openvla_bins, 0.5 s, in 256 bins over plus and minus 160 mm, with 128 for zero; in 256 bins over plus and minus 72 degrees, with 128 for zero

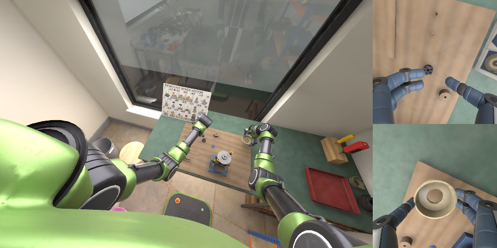R 477 121 968, 1 59 81, 22 79 -58, 71, tips 0 -43 145, 12 45 147, -12 44 147. L 121 62 976, 0 59 81, 17 -79 58, 35, tips 0 27 130, 12 -26 131, -12 -26 131. Base. Camera 947, 0 -57 -82

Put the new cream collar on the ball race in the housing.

79 114 46 128 128 128 113 128 128 128 128 128 128 128 128 128 128 128 128 128 128 128 71 128 128 128 128 128 128 128 128 128 128 128 128
